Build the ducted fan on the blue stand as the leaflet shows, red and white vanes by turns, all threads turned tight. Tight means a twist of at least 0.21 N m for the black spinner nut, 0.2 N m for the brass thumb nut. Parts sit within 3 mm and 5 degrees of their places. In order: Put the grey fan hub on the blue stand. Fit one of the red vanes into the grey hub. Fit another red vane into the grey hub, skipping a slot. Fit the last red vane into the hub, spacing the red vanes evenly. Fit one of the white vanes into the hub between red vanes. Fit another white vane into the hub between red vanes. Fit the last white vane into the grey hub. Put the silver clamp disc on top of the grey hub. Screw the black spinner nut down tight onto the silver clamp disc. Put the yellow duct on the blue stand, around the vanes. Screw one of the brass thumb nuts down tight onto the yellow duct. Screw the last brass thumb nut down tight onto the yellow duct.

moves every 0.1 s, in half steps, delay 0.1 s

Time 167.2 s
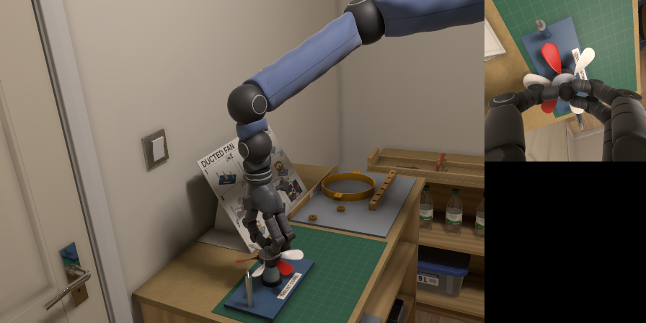C521 R503651497502600495543495410017t500479658i515519660m485518660e582531563

R505498498500600500500e520532510
R505498498500598500500
R506498497502598501500
R506498497502596501500
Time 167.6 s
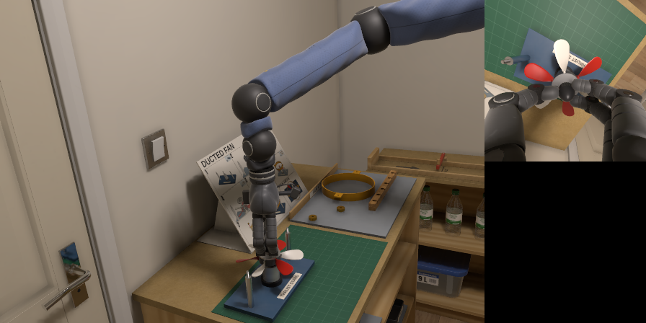C521 R503651497499600495471495404017t500479658i515520660m485519660e586537565

R505498496502596501500e509526500
R505498496502596501500
R505498496502596501500
R503498495500596500500e503524495
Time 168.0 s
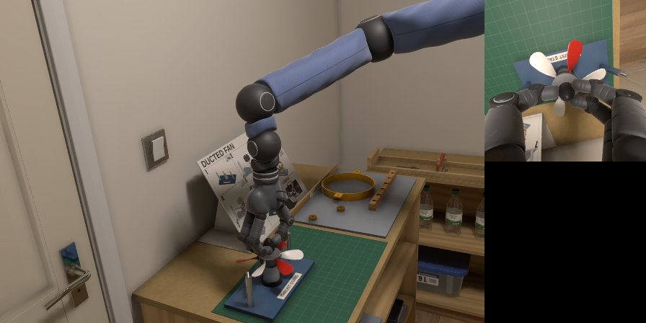C521 R503651497496600498416495446017t500479658i515520660m485519660e588543565

R503498495500596500500
R503498495502596501500t500505497i500494497
R501498494502598501500t500502499i500497499m500498499
R501498494500598500500t500499500i500501500m500501500e493516487
